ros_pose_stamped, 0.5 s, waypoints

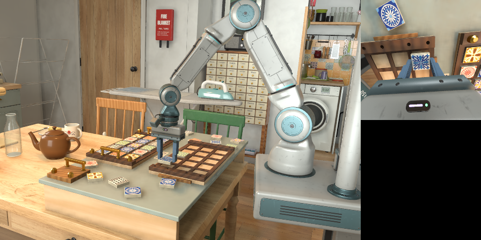R 478 38 158, 1 0 -100, 98 -20 1, 47. Base. Camera 201 1093 556, 21 -95 -23, -97 -23 4
pose: {position: {x: 0.4779, y: 0.0376, z: 0.1583}, orientation: {x: 0.774, y: 0.633, z: 0.002, w: 0.001}}
gripper: {position: 0.0469}
base: {forward: 0.0000, left: 0.0000, turn_left: 0.000}

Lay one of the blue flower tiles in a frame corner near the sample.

pose: {position: {x: 0.4784, y: 0.0374, z: 0.1403}, orientation: {x: 0.774, y: 0.633, z: 0.002, w: 0.001}}
gripper: {position: 0.0439}
